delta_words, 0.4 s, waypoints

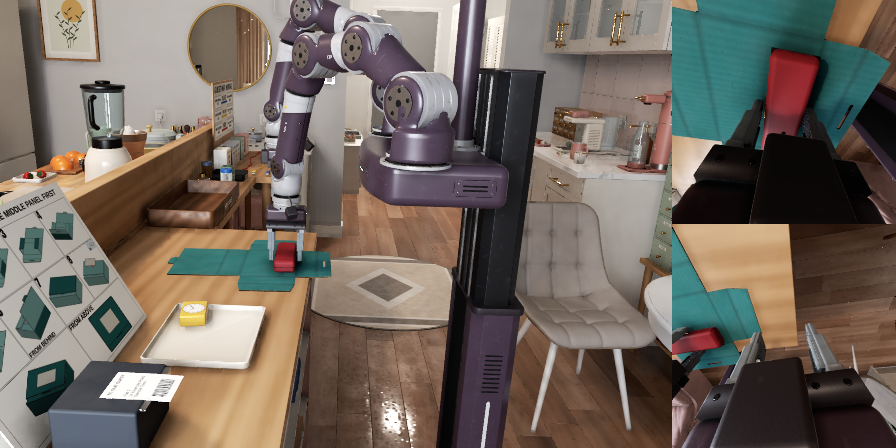R -153 369 1567, 0 100 0, -4 0 100, 60. L -108 474 1322, 0 100 0, 100 0 2, 58. Base. Camera 498, 1 28 96, 100 -4 0

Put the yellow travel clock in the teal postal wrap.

R right 0 tipaway 0 L left 5 up 33 near 11 ccw 3 open 34 B500500500
